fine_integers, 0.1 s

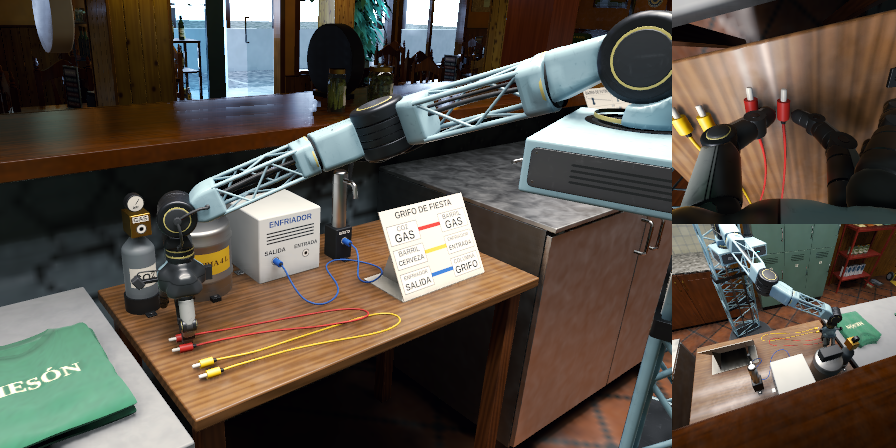R 835 295 24, -1 1 -100, 84 -54 -2, 21, tips 0 -24 176, 30 125 157, 0 20 178, -30 124 157. Base. Camera -38 1040 716, 51 -78 -36, -83 -55 3
83499,29493,2360,-27448,-14922,90,2069,0,-2358,17621,3034,12474,15680,0,2041,17790,-3034,12429,15730,0,0,0

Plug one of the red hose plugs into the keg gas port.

83472,29462,2219,-27457,-14933,90,1538,0,-1908,17571,3034,12477,15676,0,1741,17791,-3034,12455,15706,6,0,0
